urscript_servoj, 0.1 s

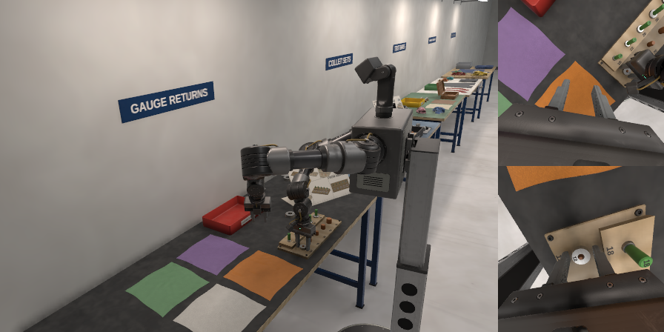R joints 67 -18 -116 75 -66 -16 106, 353 92 28, -1 0 -100, 98 -19 0, 43. L joints 99 44 -123 112 -43 -2 85, 502 233 213, 12 -33 -94, -94 -35 0, 42. Torso joints 924. Base. Camera -165 1491 985, 46 -82 -34, -88 -47 -5
servoj([1.1711, -0.3105, -2.0327, 1.3089, -1.1543, -0.2776, 1.8435]) # right
rq_move(155) # right
servoj([1.7264, 0.7657, -2.1423, 1.9485, -0.7440, -0.0306, 1.4763]) # left
rq_move(157) # left
set_torso([0.924])
set_base([0.000, 0.000, 0.0000])

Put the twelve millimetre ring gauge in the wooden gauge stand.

servoj([1.1758, -0.3097, -2.0281, 1.3149, -1.1601, -0.2755, 1.8480]) # right
set_base([0.000, 0.000, 0.0004])
